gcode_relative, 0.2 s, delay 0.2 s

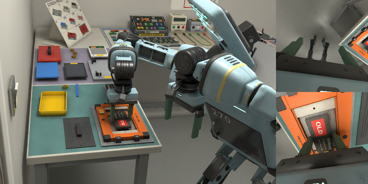R 418 -296 38, 0 0 -100, 92 -38 0, 58. L 431 34 192, 0 0 -100, 0 -100 0, 110. Base. Camera 1082 621 713, -56 -70 -44, -80 59 8

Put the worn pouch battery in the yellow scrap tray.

T1 G91 G1 X25.8 Y-40.5 Z9.6 A0.0 B0.0 C-0.5 S52.6
